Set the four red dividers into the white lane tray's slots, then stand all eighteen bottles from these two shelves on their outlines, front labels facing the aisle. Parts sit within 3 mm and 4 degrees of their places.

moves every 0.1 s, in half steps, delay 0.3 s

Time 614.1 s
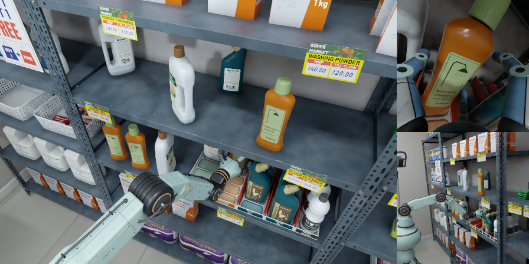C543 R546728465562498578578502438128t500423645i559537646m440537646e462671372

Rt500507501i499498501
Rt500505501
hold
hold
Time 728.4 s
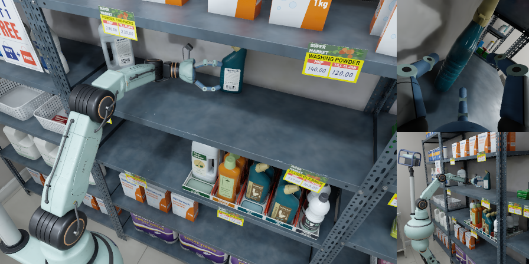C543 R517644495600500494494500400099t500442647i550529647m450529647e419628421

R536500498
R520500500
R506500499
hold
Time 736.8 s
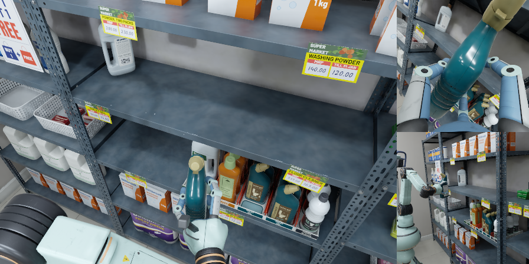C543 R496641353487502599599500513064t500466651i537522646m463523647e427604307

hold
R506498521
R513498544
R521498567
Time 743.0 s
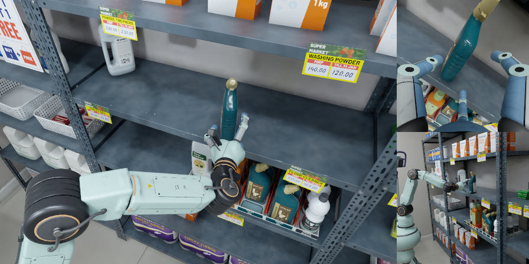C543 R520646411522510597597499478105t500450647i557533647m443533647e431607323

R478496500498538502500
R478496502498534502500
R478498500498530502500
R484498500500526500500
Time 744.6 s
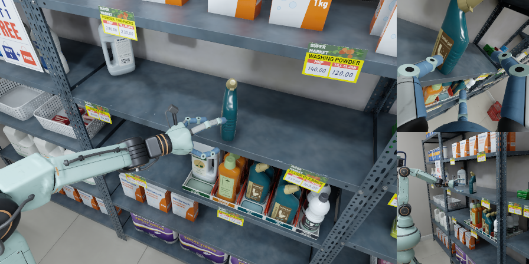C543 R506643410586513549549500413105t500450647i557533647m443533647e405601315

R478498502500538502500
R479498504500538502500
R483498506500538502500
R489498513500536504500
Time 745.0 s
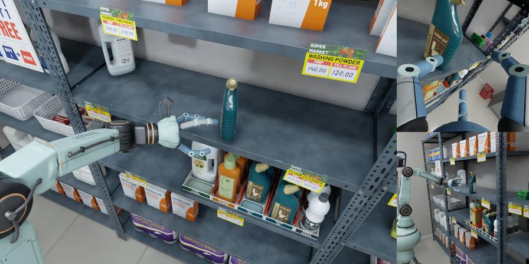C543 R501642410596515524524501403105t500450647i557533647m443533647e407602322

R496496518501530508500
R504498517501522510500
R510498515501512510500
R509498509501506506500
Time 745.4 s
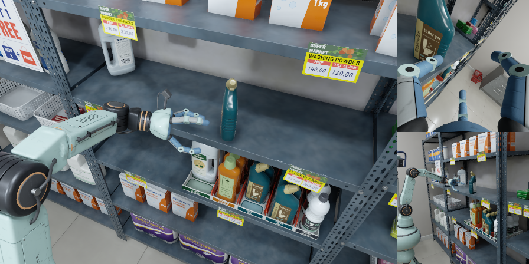C543 R498642411598518496496501400105t500450647i557533647m443533647e410606335

hold
hold
Rt500486500i492495500m508495500
Rt500488501i480488501m520488501
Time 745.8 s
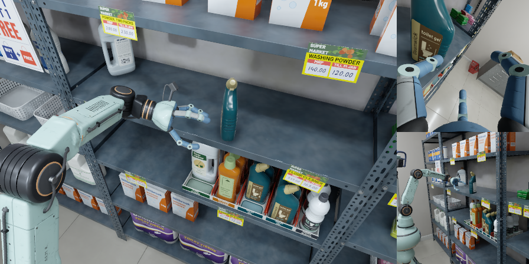C543 R499642413596525485484501401105t500450647i557533647m443533647e413609342

Rt500479497i482489501m518490501
Rt500476494i485491501m515491501
Rt500478494i486492501m514492501
Rt500485496i486492500m514492500
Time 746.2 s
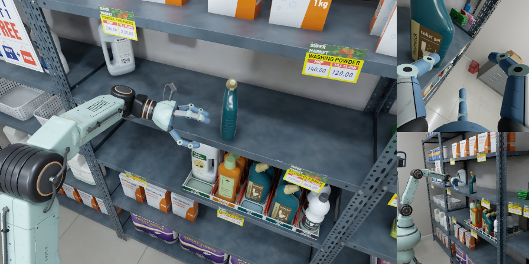C543 R499641413596525485484501401100t500440647i550529647m450528647e413609342

Rt500490497i486492499m514492499
Rt500491497i487493498m513493498
Rt500491497
Rt500492497
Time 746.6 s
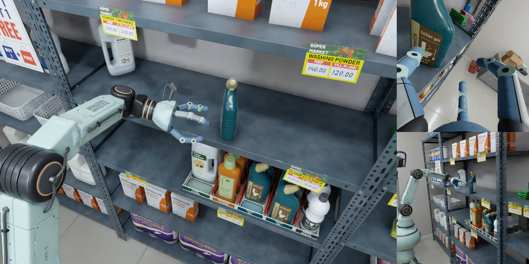C543 R499641413596525485484501401088t500415642i531518648m469518648e413609342

Rt500492497i498499500m502499500
Rt500492496
R502500502t500492495
R513500511500498500500t500491493
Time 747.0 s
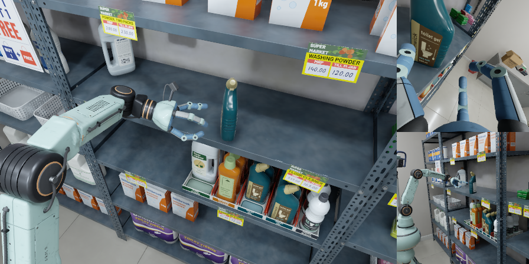C543 R499641413596525485484501401077t500404638i519511646m481511646e413609342

R526502523t500492493
R539502532500498500500t500493495
R544502537500496500500
R547502529
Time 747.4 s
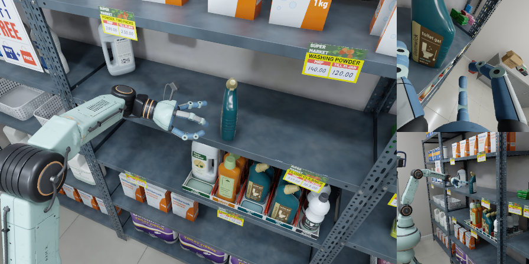C543 R500641414596525485485501401083t500394632i518511647m482511647e413609343

R549500515
R546500505
R543500497500498500500
R537500496
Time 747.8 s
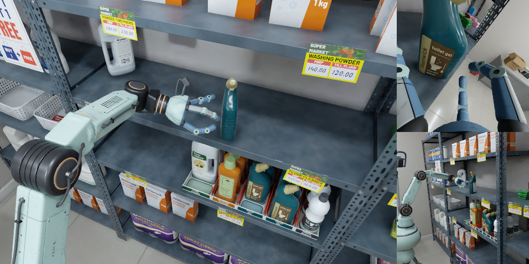C543 R510642421596525487486501401087t500387627i518511647m482511647e418614350

R531500495
R518500498
hold
hold
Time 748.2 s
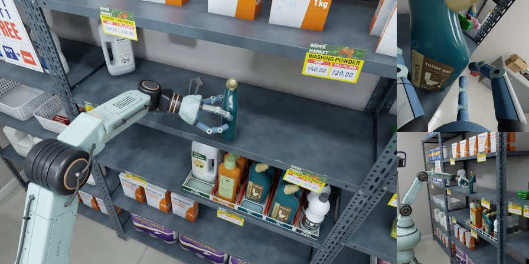C543 R519642421596525487487501401087t500387627i518511647m482511647e422616352

hold
hold
Rt500516512
Rt500529519
Rt500528516
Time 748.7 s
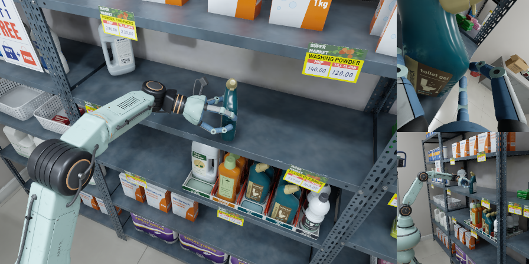C543 R521642421596525488487501401087t500387627i518511647m482511647e423616352

Rt500534514
Rt500535510i500498499m500495499
Rt500538508i499493498m501490498
Rt500538506i499486497m501481496
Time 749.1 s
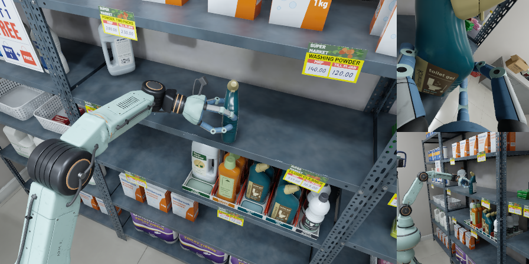C543 R521642421596525488487501401076t500406641i518512647m482514647e423616352

Rt500538504i496480495m505479494
Ri492477493m508477493
Ri491477493
hold
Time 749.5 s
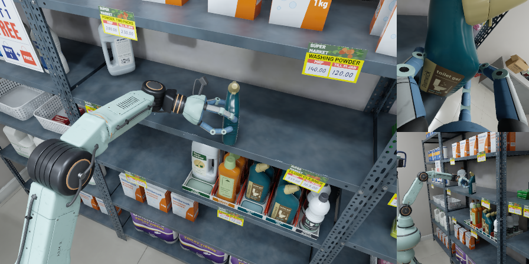C543 R521642421596525488487501401074t500421646i519520648m482522648e423616352

hold
R500498498
R500494498
R500488500
R500480500
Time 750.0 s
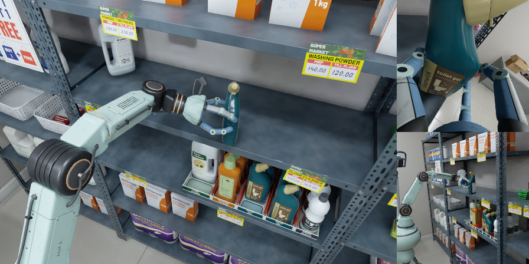C543 R521642421596525488487501401073t500422645i519520648m482522648e423616352

R498474498
R498470498
R498478500502500500500
hold
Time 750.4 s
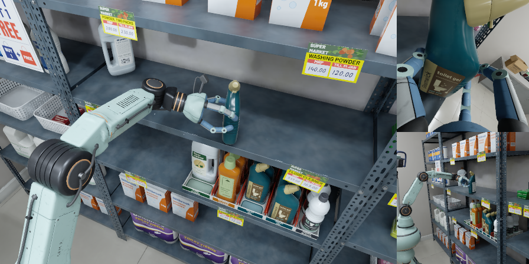C543 R522639421596525487487500401073t500422645i518521648m481522648e423616352

hold
R500498498
R499498494
R497496474502492498500
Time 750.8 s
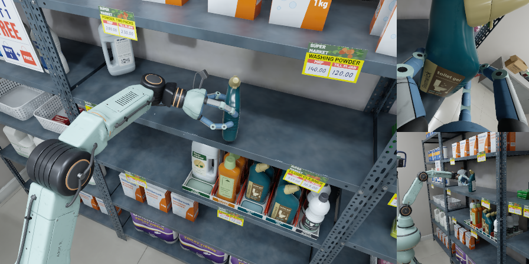C543 R521636421596526487487501401073t500422645i518521648m481522648e423616352

R496496447502482498500
R493500417500474500500
R493508403500470500500
R498524411502468500500
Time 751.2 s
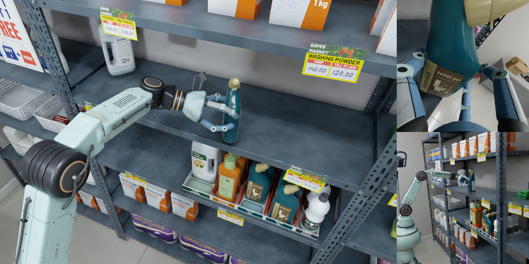C543 R521636418597525492492501400073t500422645i518521648m481522648e421614348

R504542428502470502500
R513562453500472502500
R521574472500472500500
R524574486500476500500
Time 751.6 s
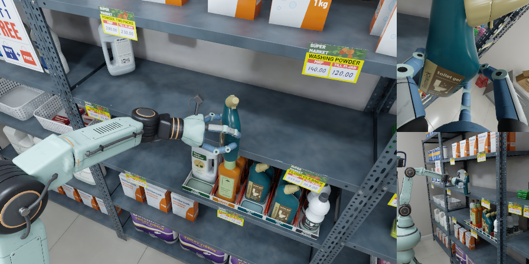C543 R520640399596524515515500401073t500422645i518521648m481522648e412603325

R521564492500480500500
R519558494500482500500
R519552496502482500500
R521554496502482500500
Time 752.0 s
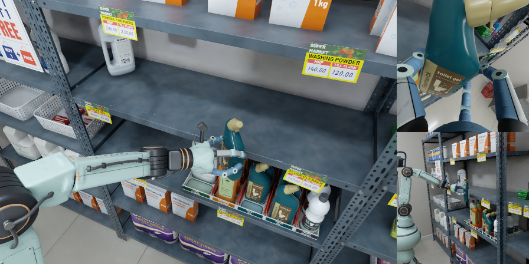C543 R524656394591525533534499406073t500422645i518521648m481522648e411602320

R522558498500482500500
R526566501500480500500
R530574501500478500500
R532582503500474500500
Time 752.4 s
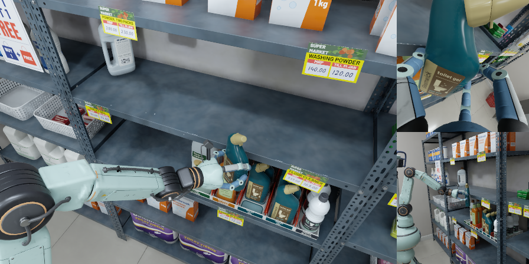C543 R529669394586525545546499411073t500422645i518521648m481522648e417604323

R535588508502472500500
R537588510502472500500
R539584514500474500500
R542578521500474500500
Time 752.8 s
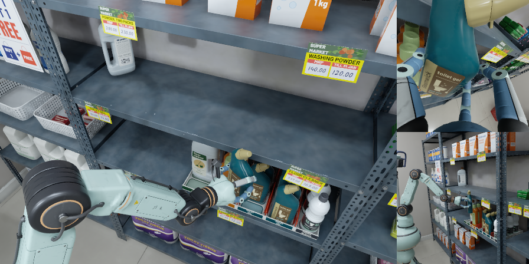C543 R535687395576526559561499421073t500422645i518521648m481522648e431609329

R545574529502474500500
R548570535502476500500
R550568540500476500500
R548562541500476500500
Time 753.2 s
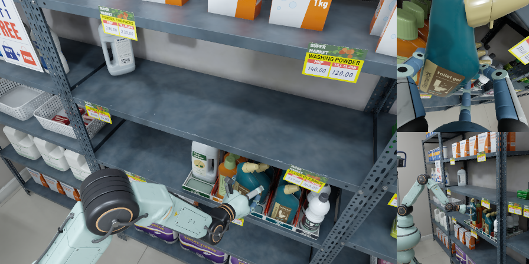C543 R544706399563526573576499435073t500422645i518521648m481522648e451621334

R544556539500480500500
R533544534500488498500
R521532528502494498500
R508512517
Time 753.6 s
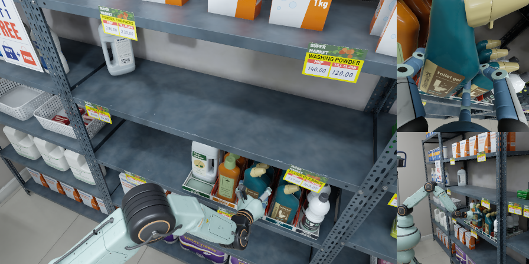C543 R555721408549527583586499450073t500422645i518521648m481522648e468638337

R502500504
hold
hold
R500496500500500502500
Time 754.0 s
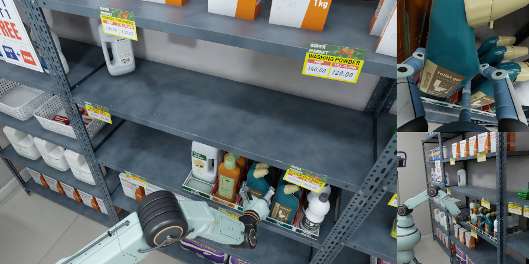C543 R559728413545526585589499454073t500422645i518521648m481522648e474649340

hold
hold
hold
R498506500
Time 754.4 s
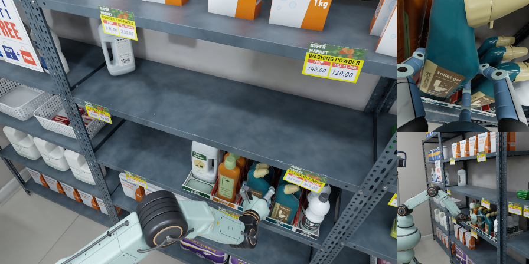C543 R559728413545526585589499454073t500422645i518521648m481522648e474649340

R498516500500498500500
R498520500
R498518500502498500500
R498518500
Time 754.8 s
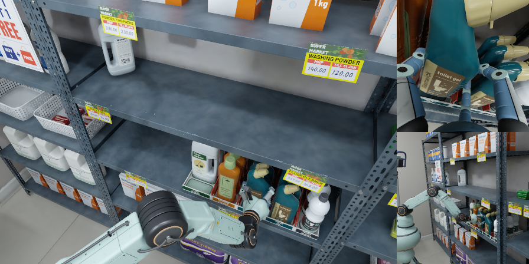C543 R559728413545526585589499454073t500422645i518521648m481522648e474649340

R498518500500498500500
R498516500
R500512500
R500504500
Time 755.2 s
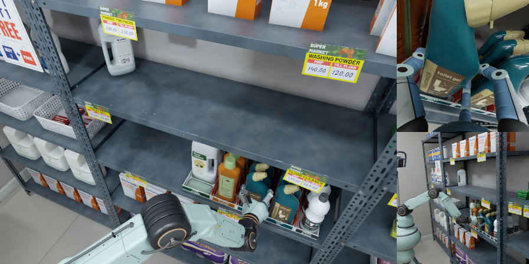C543 R559734414544526586589498455073t500422645i518521648m481522648e476653340

hold
hold
hold
hold
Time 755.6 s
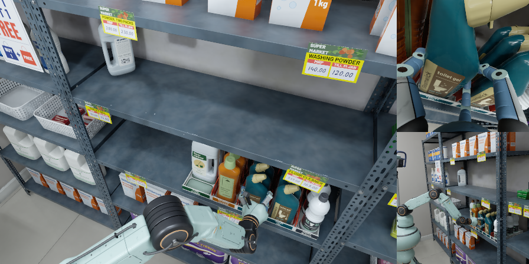C543 R559736414543526586590498456073t500422645i518521648m481522648e477655341

hold
hold
R498502500
R498504500
R500502498
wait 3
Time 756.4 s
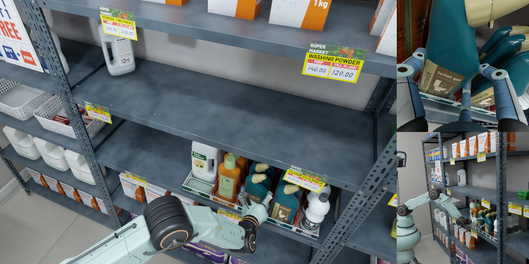C543 R559737414543526586590498456073t500422645i518521648m481522648e477656341

hold
Rt500493500i514508501m487508500
Rt500494500m487506500
Rt500494500i515507501
Rt500489496i515507499m486506499
R500502502t500489495i513503498m492500499
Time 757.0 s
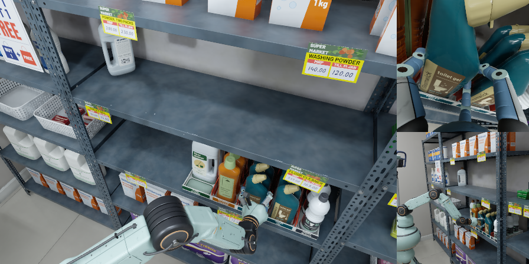C543 R559737413543526586590499456075t500421645i519521648m481523648e477656341

Rt500490495i508499498m495496499
Ri504496499m498493499
Rm498489499
Rm496488499
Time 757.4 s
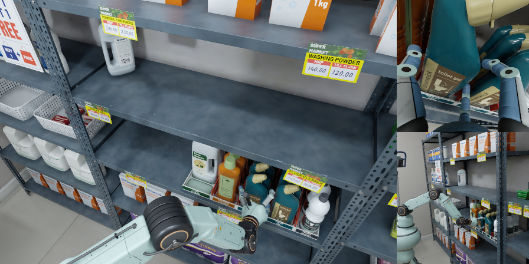C543 R558737414543526586590499456107t500409643i537530648m465529647e477656341

Rt500501501m495487500
Rm494489500
Rm494492501
Rm495497501
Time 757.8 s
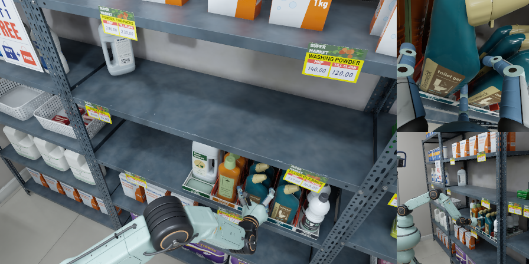C543 R559737413543526586590498456108t500404640i542526647m465523646e477656341

Rt500501500m495502501
Rm497507500
Rm499512499
R502500500m501514498
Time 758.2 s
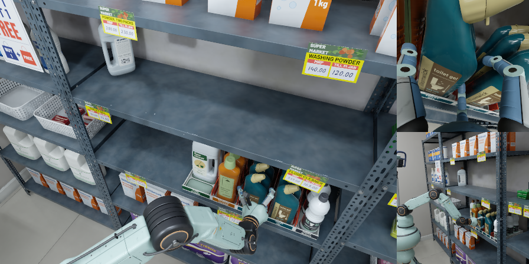C543 R559737413543526586590498456108t500405641i542526647m462518647e477656341

R506500497m503513497
hold
R504502498m500499500
Ri500499499m498491501
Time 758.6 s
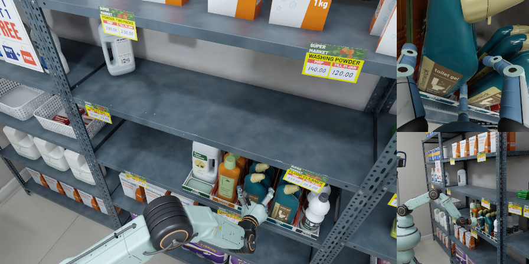C543 R558737414543526586590498456109t500406641i542526647m464525647e477656341

Rm498489501
Ri501499500m499491501
Rm498487501
Rm496485501
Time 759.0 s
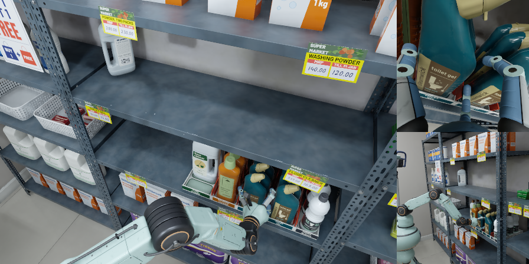C543 R559737413543526586590499456111t500406641i542526647m465532645e478656340

Rm494486500
Rm492493501
Rm493502500
Rm495510500
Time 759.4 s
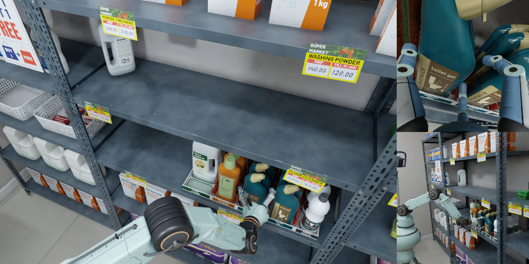C543 R559737413543526586590498456106t500406641i542525647m464517647e478656340

Rm497517498
R500498500m498519497
R504494498m499519496
R506492497m500518497
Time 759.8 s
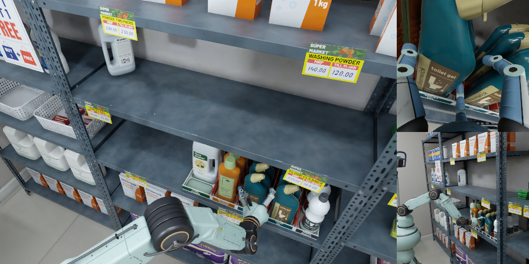C543 R559737413543526586590498456108t500406641i542525647m460516647e478656340

R504492500m500503500
Rm501490503
Rm502481503
Ri500499500m502487502
